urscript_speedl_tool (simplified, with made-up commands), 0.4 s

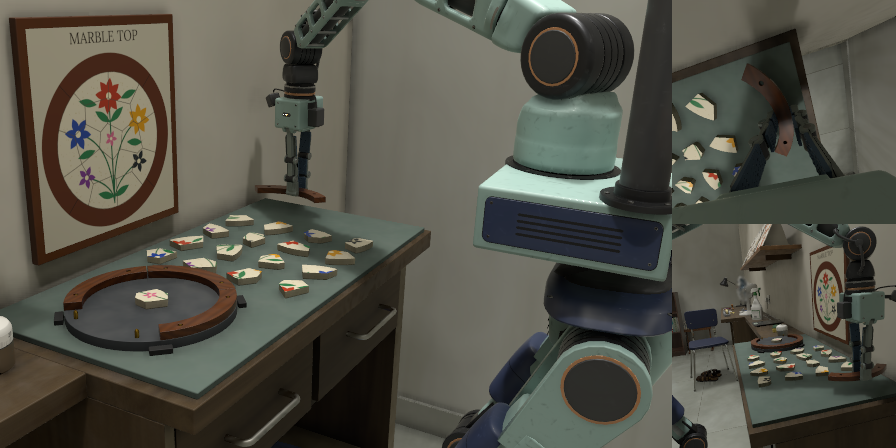R -67 401 1507, -1 100 0, 49 0 87, 24. Base. Camera 468, 1 31 95, 100 -4 0

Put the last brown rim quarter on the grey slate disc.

speedl(in_tool([-0.026, -0.210, -0.016, 0.00, -0.01, -0.99]), a=5)
rq_move(229)
set_base([0.000, 0.000, 0.000])
